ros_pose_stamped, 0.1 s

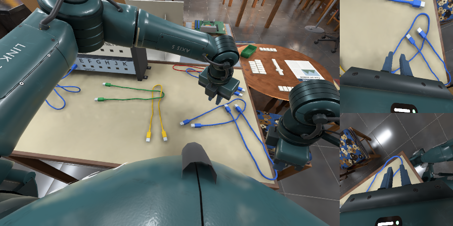R 280 -256 79, -11 -24 -97, -93 38 1, 20. L 488 -98 78, 22 -15 -96, -55 -83 0, 20. Base. Head 8 52. Camera 104 12 464, 61 9 -79, 14 -99 0
right_pose: {position: {x: 0.2804, y: -0.2559, z: 0.0794}, orientation: {x: 0.554, y: -0.822, z: 0.070, w: 0.112}}
right_gripper: {position: 0.0199}
left_pose: {position: {x: 0.4884, y: -0.0983, z: 0.0775}, orientation: {x: 0.949, y: -0.287, z: 0.128, w: 0.039}}
left_gripper: {position: 0.0196}
base: {forward: 0.0000, left: 0.0000, turn_left: 0.000}
head: {pan: 0.141, tilt: 0.909}

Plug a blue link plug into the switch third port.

right_pose: {position: {x: 0.2798, y: -0.2568, z: 0.0792}, orientation: {x: 0.554, y: -0.822, z: 0.070, w: 0.111}}
left_pose: {position: {x: 0.4877, y: -0.0993, z: 0.0778}, orientation: {x: 0.949, y: -0.287, z: 0.128, w: 0.038}}
base: {forward: -0.0102, left: -0.0237, turn_left: 0.005}
